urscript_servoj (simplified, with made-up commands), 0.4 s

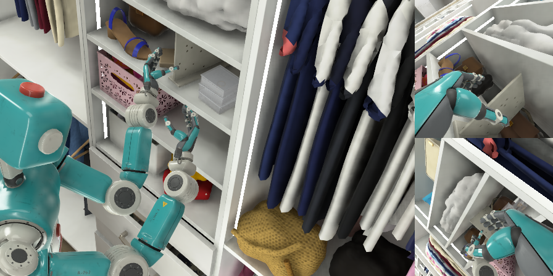R joints 64 -7 -41 75 -60 28 -145, 340 169 297, -53 74 42, 84 51 16, 40, tips 10 6 82, 14 55 83, 3 56 83, -8 56 80, -19 58 72. L joints 57 -17 49 118 -32 -16 67, 328 392 287, 79 46 42, 56 -82 -16, 63, tips 10 6 82, 14 -68 82, 2 -69 83, -9 -69 80, -18 -67 68. Torso joints 610. Camera 266 -716 1057, 12 72 -68, 99 -9 8
right: servoj([1.1239, -0.1291, -0.7143, 1.3042, -1.0441, 0.4948, -2.5320])
right: rq_move(96)
right: set_thumb([0.010, 0.006, 0.082])
right: set_index([0.014, 0.055, 0.083])
right: set_middle([0.003, 0.056, 0.083])
right: set_ring([-0.008, 0.056, 0.080])
right: set_little([-0.019, 0.058, 0.072])
left: servoj([0.9883, -0.2914, 0.8551, 2.0588, -0.5639, -0.2767, 1.1691])
left: rq_move(0)
left: set_thumb([0.010, 0.006, 0.082])
left: set_index([0.014, -0.068, 0.082])
left: set_middle([0.002, -0.069, 0.083])
left: set_ring([-0.009, -0.069, 0.080])
left: set_little([-0.018, -0.067, 0.068])
set_torso([0.610])

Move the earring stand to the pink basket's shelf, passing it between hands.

right: servoj([1.1212, -0.1301, -0.7132, 1.3034, -1.0438, 0.4968, -2.5356])
right: set_thumb([0.010, 0.005, 0.083])
right: set_index([0.014, 0.056, 0.083])
right: set_ring([-0.008, 0.057, 0.080])
left: servoj([1.0931, -0.2347, 0.9342, 1.8293, -0.7058, -0.1426, 1.2972])
left: rq_move(99)
left: set_thumb([0.009, -0.007, 0.082])
left: set_index([0.014, -0.055, 0.083])
left: set_middle([0.002, -0.052, 0.083])
left: set_ring([-0.009, -0.053, 0.080])
left: set_little([-0.018, -0.053, 0.072])
set_torso([0.611])
